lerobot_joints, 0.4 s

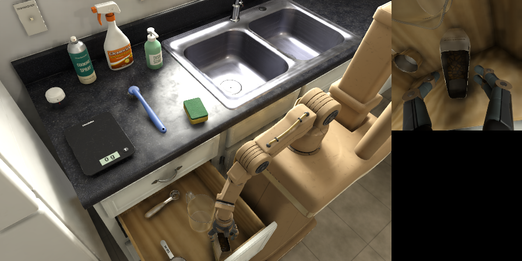R joints 2 101 67 42 14 153, 364 22 164, 6 15 -99, -92 40 0, 59, tips 0 -37 122, 10 36 123, -10 36 123. Torso joints 468. Camera 656 240 1224, -37 -51 -78, -82 58 1
{"j1.pos": 2.4, "j2.pos": 101.3, "j3.pos": 67.1, "j4.pos": 42.4, "j5.pos": 14.0, "j6.pos": 152.8, "grip.pos": 56, "thumb_x.pos": 0.0, "thumb_y.pos": -37.3, "thumb_z.pos": 122.0, "index_x.pos": 9.7, "index_y.pos": 36.5, "index_z.pos": 122.8, "middle_x.pos": -9.7, "middle_y.pos": 36.5, "middle_z.pos": 122.8, "t1.pos": 468.0}

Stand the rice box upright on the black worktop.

{"j1.pos": 2.5, "j2.pos": 108.9, "j3.pos": 56.3, "j4.pos": 32.8, "j5.pos": 16.6, "j6.pos": 161.3, "grip.pos": 44, "thumb_x.pos": 0.0, "thumb_y.pos": -27.4, "thumb_z.pos": 121.1, "index_x.pos": 9.7, "index_y.pos": 28.0, "index_z.pos": 122.8, "middle_x.pos": -9.7, "middle_y.pos": 28.0, "middle_z.pos": 122.8, "t1.pos": 468.1}
